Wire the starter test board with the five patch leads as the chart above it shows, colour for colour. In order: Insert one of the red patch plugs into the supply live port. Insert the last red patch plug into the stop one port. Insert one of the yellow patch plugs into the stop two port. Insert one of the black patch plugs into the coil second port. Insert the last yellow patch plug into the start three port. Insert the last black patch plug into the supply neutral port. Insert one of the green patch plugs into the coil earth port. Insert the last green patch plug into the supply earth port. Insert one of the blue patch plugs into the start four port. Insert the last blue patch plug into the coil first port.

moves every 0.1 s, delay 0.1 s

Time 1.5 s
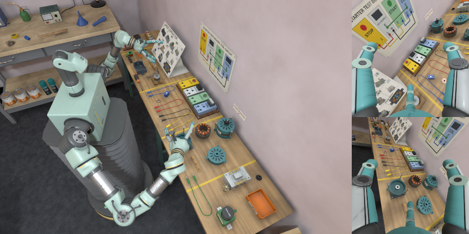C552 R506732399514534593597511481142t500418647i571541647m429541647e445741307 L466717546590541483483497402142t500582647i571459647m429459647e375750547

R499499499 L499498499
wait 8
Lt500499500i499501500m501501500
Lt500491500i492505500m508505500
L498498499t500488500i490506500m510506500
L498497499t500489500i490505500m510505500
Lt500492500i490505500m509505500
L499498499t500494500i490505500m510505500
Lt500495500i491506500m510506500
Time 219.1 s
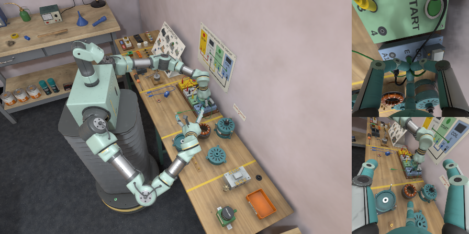C552 R520732422509534594598511487142t500418647i571541647m429541647e465741327 L549790500513599496572493569002t500509631i509495631m492496632e477722532

L499515500t500491495i487508492m513508491
Lt500490494i486508491m514508490
L499515500501500501500
Lt500489494i485509490m515509489
hold
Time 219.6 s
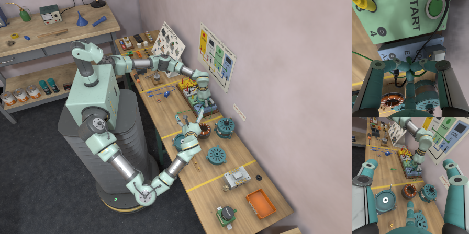C552 R520732422509534594598511487142t500418647i571541647m429541647e465741327 L549790500514599496572493569003t500509631i509495630m492495631e477723532

L498513500t500490495i486508491m514508490
L498509500t500498498i494503496m505503495
L499506500t500507501i504497501m495497500
L499501500t500511502i509495502m490494502
L499498500t500512503i510494504m489493503
L498496500t500506502i511493507m492496503
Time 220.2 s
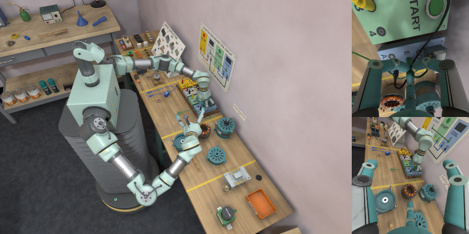C552 R521733422509534594598511487142t500418647i571541647m429541647e465741327 L549791500513599496572493569014t500517632i511494628m486492631e478722531

L497493501i510494506m497499501
L497483501i502499501
L497469501500499501500i498501499m501500500
L497456500499498504500
L494445499499495511500
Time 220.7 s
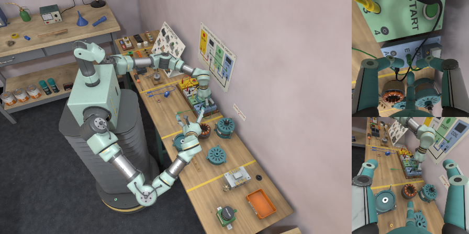C552 R520732422509534594598511487142t500418647i571541647m429541647e465741326 L548785501512599497572494569027t500521633i519489633m482490633e477720533

L487439498500491520500
L475447495501487528500
L459468492501485532500
L445495490502484532500
L436518490504485531500
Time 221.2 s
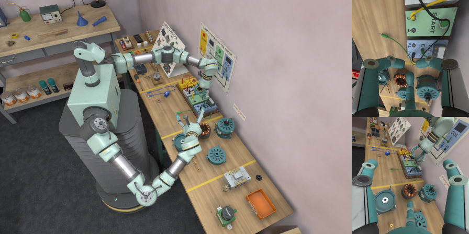C552 R520732422509534594598511487142t500418647i571541647m429541647e465741326 L538765499480598496558515580026t500521633i518489633m482490633e484703527

L436534491505487528500
L444549493504491523500e497540495
L457557495503494516500
L470557497502497509500
L481549498501498504500
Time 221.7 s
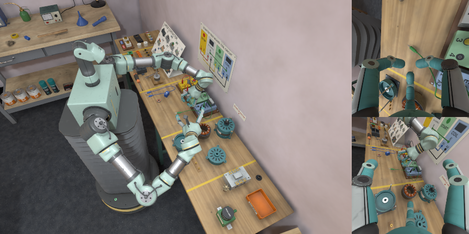C552 R520732422509534594598511487142t500418647i571541647m429541647e465741326 L515782495448585496537527589026t500521633i518489633m482490633e482714526

L488537499500499502500
L492524500
L495511500
hold
hold
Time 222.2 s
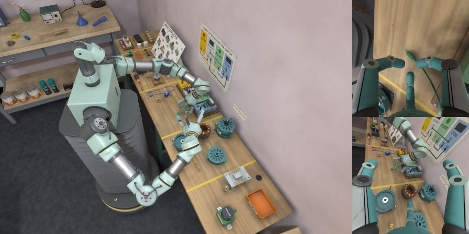C552 R520732422509534594598511487142t500418647i571541647m429541647e465741326 L510795495445584495535528589026t500521633i518489633m482490633e480724524

hold
L494506500
L489513499501500500500
L481522499
L479525498
L481523499
